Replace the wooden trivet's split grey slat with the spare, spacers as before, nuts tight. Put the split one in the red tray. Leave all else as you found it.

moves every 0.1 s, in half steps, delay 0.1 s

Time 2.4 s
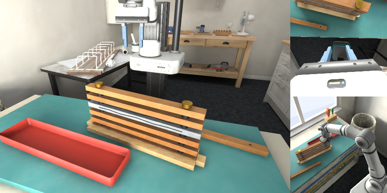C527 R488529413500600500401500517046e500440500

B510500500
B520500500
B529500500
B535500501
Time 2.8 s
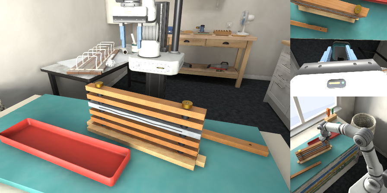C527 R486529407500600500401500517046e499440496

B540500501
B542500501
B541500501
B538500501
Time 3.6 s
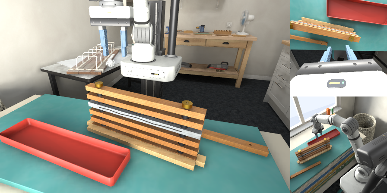C527 R475529379501600500401500517046e488440467

hold
hold
hold
hold
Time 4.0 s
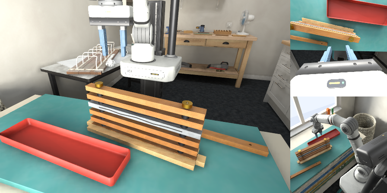C527 R475529379500600500401500517046e488440467

hold
R491510504500508500500 B500500500
R480524506499518502500
R472534508500526500500
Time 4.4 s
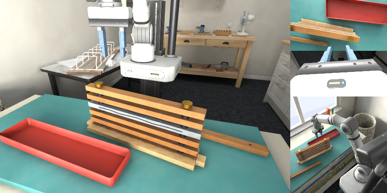C527 R473531380500600500403500523046e487440466

R469538509500530500500
R466540510500532500500
R464540509500532500500
R465542512500532500500
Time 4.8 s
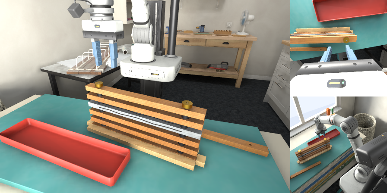C527 R467539382500600500409500542046e485441465

R468542511500530500500
R472534508499526502500
R477526507499522502500
R488514504500512500500
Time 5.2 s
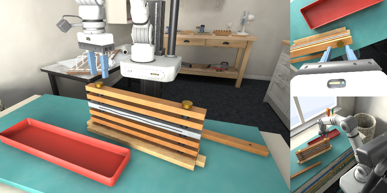C527 R460547383500600500420500560046e481443463

hold
hold
hold
hold
R500516500
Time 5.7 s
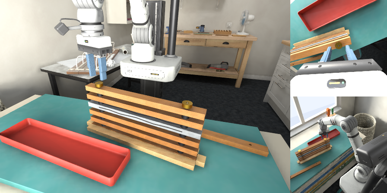C527 R460548384500600500422500563046e481443462

R499532502
R499538502
R500530500
R502518501
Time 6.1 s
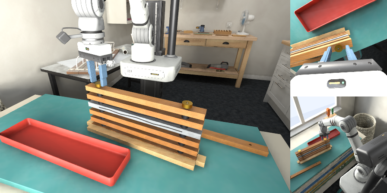C527 R459554384500600500422500563046e480445460

hold
hold
R500498500500500500460
R500500500500500500460
R500500500500500500460
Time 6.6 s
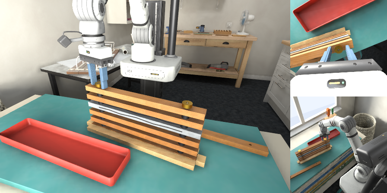C527 R460556384500600500422500563046e480446459

hold
R500498500500500500463
hold
hold
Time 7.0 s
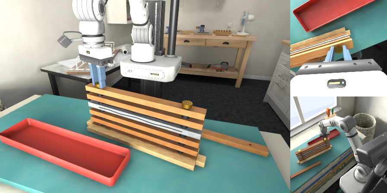C527 R460556384500600500422500563027e480446459

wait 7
R500498500500454500500
R500498500500408500500
R500498500500388500500
R500498500500388500500
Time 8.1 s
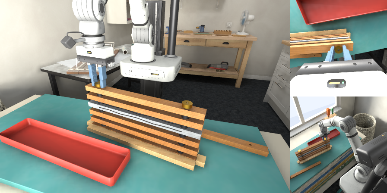C527 R460556384500600500406500534026e480446459

R500498500500388500500
R500498500500386500500
R500498500500386500500
R500498500500388500500
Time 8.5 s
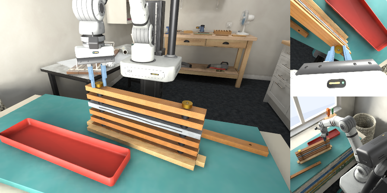C527 R459556384500600500417500444026e480446459

R502498501500388500500
R502498501502386501500
R502498501502386501500
R502498501500388500500
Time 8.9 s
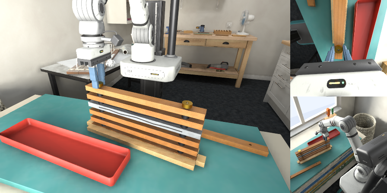C527 R459556384500600500475500403026e480446459

R502498501500388500500
R502498501502388501500
R502498501502388501500
R502498501502394501510
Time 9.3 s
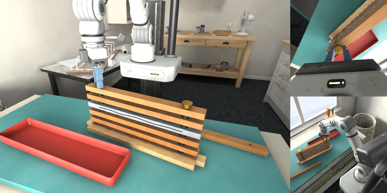C527 R459556384500600500563500423026e480446459

R502496501500432500500
hold
R499496502
R499500502502508501500
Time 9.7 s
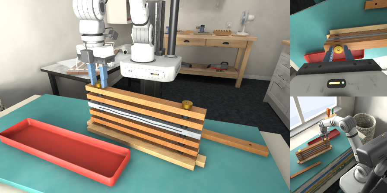C527 R460555384500600499589500454036e480445460

R500500500502546501500
R500500500500588500500
R500500500498608499500
R500500500498612499500
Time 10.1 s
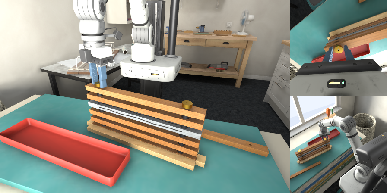C527 R460555384500600500569500428036e480445459

R500498500500614500500
R500498500500614500500
R500500500500612500500
R500500500500612500500
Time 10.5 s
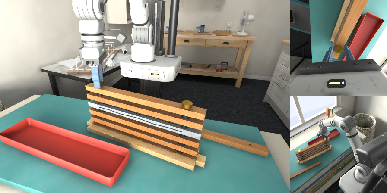C527 R460555384500600500492500400036e480445459

R500500500500612500500
R500500500500612500500
R499500502500612500500
R500500500500614500500
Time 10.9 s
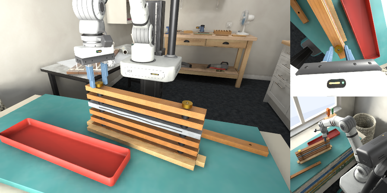C527 R460555384500600500421500439036e480446459

R500498500500614500500
R500498500500612500500
R500500500499612502500
R500500500497612501500
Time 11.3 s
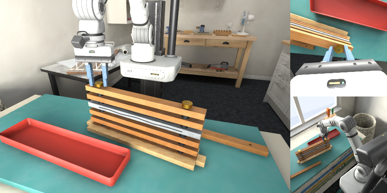C527 R460555384500600500402500518036e480446459

R502500501498612499500
R499498502500614500500
R500500500500614500500
R500500500498612499500
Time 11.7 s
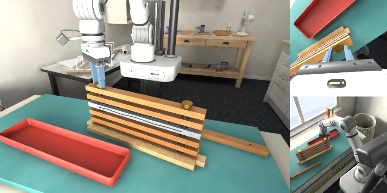C527 R459555384500600500447500585036e480445459

R500500500498612499500
R500498500500612500500
R500500500500612500500
R500500500500612500500
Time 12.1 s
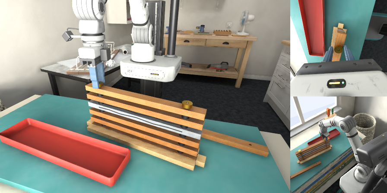C527 R460555384500600500537500593036e480446459

R499500502500614500500
R500498500499606502500
R502500501499566502500
R502500501500524500500
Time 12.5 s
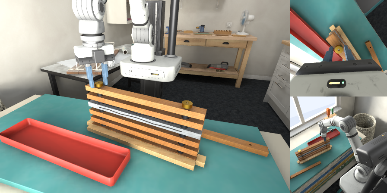C527 R459555384500600500589500546036e480446459

hold
R498500499500500500464
hold
hold
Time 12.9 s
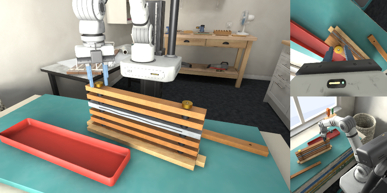C527 R460555384500600500593500536036e480446459

hold
hold
hold
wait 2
R500500500500452500500
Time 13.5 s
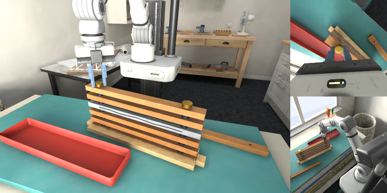C527 R459555384500600500593500536027e480446459

R500500500500406500500
R500500500500388500500
R500500500500388500500
R502500501500388500500
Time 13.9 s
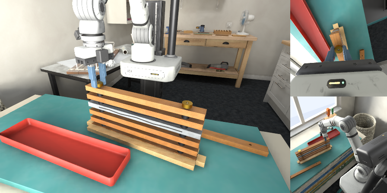C527 R459555384500600500553500585027e480446459

R502500501500388500500
R500500500502388501500
R500500500502388501500
R502500501503386499500
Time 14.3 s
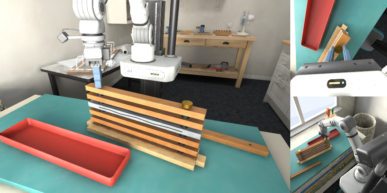C527 R459555384500600499473501596027e480445459

R502500501502386501500
R502500501502388501500
R500500500502388501500
R500500500502386501500
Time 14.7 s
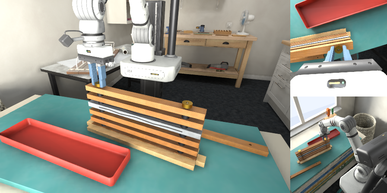C527 R460555384500600499406501535027e480445459

R499500502502386501500
R499500502502388501500
R499500502502388501500
R499500502501388503500
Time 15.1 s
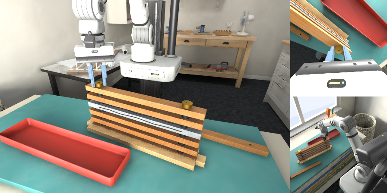C527 R460555384500600500407500463027e480446459

R499500502501388503500
R499500502500386500500
R500500500500386500500
R499500502500388500500
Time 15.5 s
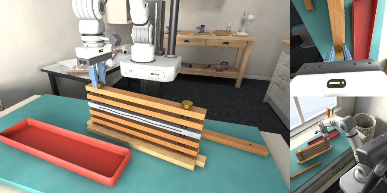C527 R460555384500600500465500406027e480446459

R499500502500388500500
R500500500500386500500
R500500500500386500500
R500502500500388500500
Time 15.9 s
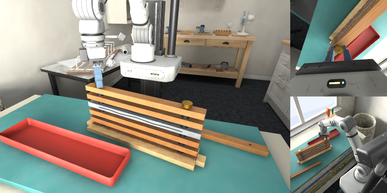C527 R460555384500600500556500417027e480446459

R500500500500396500510
R500500500500434500500
R500498500500476500500
hold
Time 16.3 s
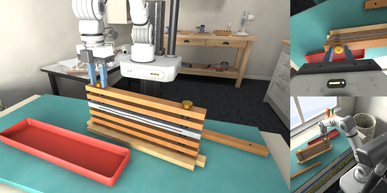C527 R460555384500600500589500454037e480446459

R500498500499508502500
R500500500499546502500
R500500500500588500500
R500500500500608500500
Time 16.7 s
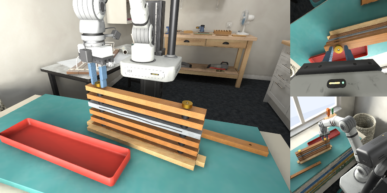C527 R460555384500600500569500427037e480445459

R500500500500612500500
R500498500500612500500
R499498502498614499500
R499500502498614499500
